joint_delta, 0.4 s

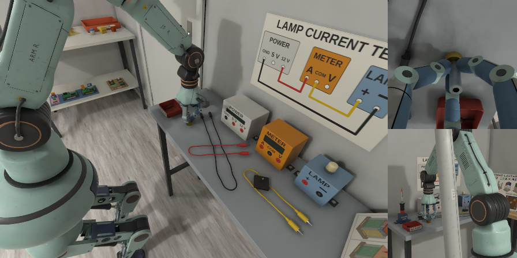R joints -3 18 109 -1 42 -159, 437 26 833, 0 0 -100, -96 29 0, 9, tips 0 -10 146, 13 7 146, -11 6 146. Torso joints 162. Base. Camera 189 -511 1317, 33 66 -68, 90 -44 1

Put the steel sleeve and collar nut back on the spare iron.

R498458509501508498491t500511494i484491491m513493491
